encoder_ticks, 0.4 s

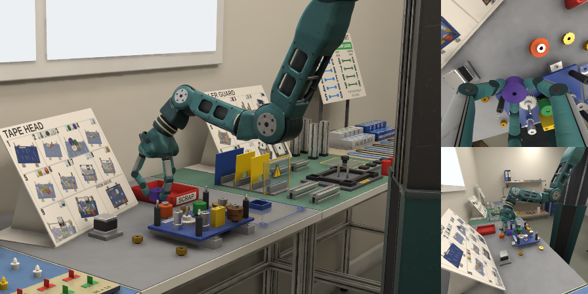R joints 34 17 86 25 -71 140, 482 -214 946, 1 -1 -100, -100 -9 0, 38, tips 0 -27 151, 23 13 151, -24 14 152. Torso joints 835. Base. Camera 201 1552 1401, 7 -98 -19, -100 -8 3
2429,2241,3024,2332,1243,3637,38,0,-27,151,23,13,151,-24,14,152,835,0,0,2048

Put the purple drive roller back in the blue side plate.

2464,2177,3171,2428,1054,3480,23,0,-20,149,13,8,147,-13,7,147,835,0,0,2048
